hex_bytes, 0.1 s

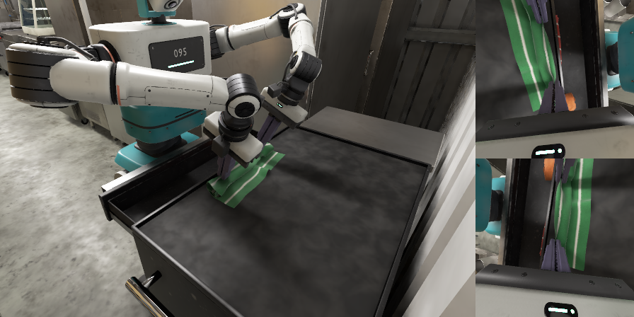R -35 386 552, -16 91 39, 73 38 -57, 2. L 62 385 687, -40 91 9, -73 -38 57, 3. Base. Camera 1382, 0 53 85, 100 0 0

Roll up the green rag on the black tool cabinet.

8038237E38CA809823F508037DD7F87577E77D9FFF800800800
